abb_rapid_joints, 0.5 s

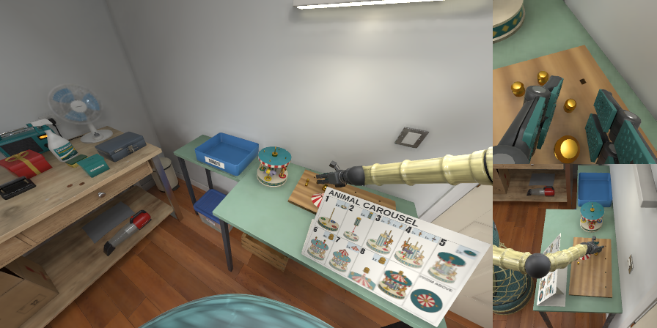R joints 116 37 31 99 37 9 81, 894 -211 81, 61 37 -70, 53 -85 1, 38. Torso joints 671. Camera 133 23 711, 76 21 -62, 27 -96 0
MoveAbsJ [116.5,36.8,30.9,99.2,36.5,8.7,81.0], vmax, fine, tool0;
g_MoveTo 38.4;
Set_torso [670.7];

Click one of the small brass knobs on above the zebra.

MoveAbsJ [115.1,36.2,31.8,97.9,36.5,8.9,81.1], vmax, fine, tool0;
